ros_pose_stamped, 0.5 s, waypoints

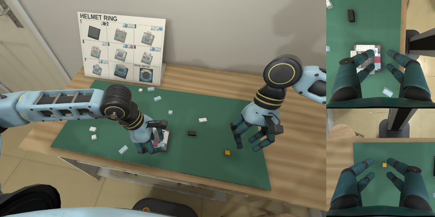R 354 -203 931, -37 1 -93, 1 100 1, 27, tips 19 -22 131, 19 21 131, -19 22 131, -19 -22 131. L 327 77 871, 0 -38 -93, -100 1 0, 27, tips 19 22 131, 19 -22 131, -19 -22 131, -19 22 131. Base. Head 10 53. Camera 126 13 1354, 59 10 -80, 17 -98 0
right_pose: {position: {x: 0.3535, y: -0.2034, z: 0.9306}, orientation: {x: -0.005, y: -0.982, z: -0.004, w: 0.189}}
right_gripper: {position: 0.0268}
right_thumb: {thumb_x: 0.0186, thumb_y: -0.0216, thumb_z: 0.1311}
right_index: {index_x: 0.0186, index_y: 0.0215, index_z: 0.1312}
right_middle: {middle_x: -0.0186, middle_y: 0.0219, middle_z: 0.1312}
right_ring: {ring_x: -0.0186, ring_y: -0.0218, ring_z: 0.1308}
left_pose: {position: {x: 0.3269, y: 0.0772, z: 0.8714}, orientation: {x: 0.689, y: -0.699, z: 0.137, w: 0.137}}
left_gripper: {position: 0.0272}
left_thumb: {thumb_x: 0.0186, thumb_y: 0.0216, thumb_z: 0.1313}
left_index: {index_x: 0.0186, index_y: -0.0218, index_z: 0.1309}
left_middle: {middle_x: -0.0186, middle_y: -0.0216, middle_z: 0.1308}
left_ring: {ring_x: -0.0186, ring_y: 0.0217, ring_z: 0.1310}
base: {forward: 0.0000, left: 0.0000, turn_left: 0.000}
head: {pan: 0.175, tilt: 0.932}

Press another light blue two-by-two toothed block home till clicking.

right_pose: {position: {x: 0.3533, y: -0.2032, z: 0.9308}, orientation: {x: -0.005, y: -0.982, z: -0.005, w: 0.189}}
right_gripper: {position: 0.0269}
right_thumb: {thumb_x: 0.0186, thumb_y: -0.0220, thumb_z: 0.1313}
right_index: {index_x: 0.0186, index_y: 0.0216, index_z: 0.1312}
right_middle: {middle_x: -0.0186, middle_y: 0.0226, middle_z: 0.1312}
right_ring: {ring_x: -0.0186, ring_y: -0.0219, ring_z: 0.1307}
left_pose: {position: {x: 0.3137, y: 0.0776, z: 0.8606}, orientation: {x: 0.689, y: -0.699, z: 0.136, w: 0.137}}
left_gripper: {position: 0.0273}
left_index: {index_x: 0.0186, index_y: -0.0217, index_z: 0.1309}
left_middle: {middle_x: -0.0186, middle_y: -0.0217, middle_z: 0.1308}
left_ring: {ring_x: -0.0186, ring_y: 0.0215, ring_z: 0.1310}
base: {forward: -0.0001, left: 0.0001, turn_left: 0.000}
head: {pan: 0.177, tilt: 0.932}
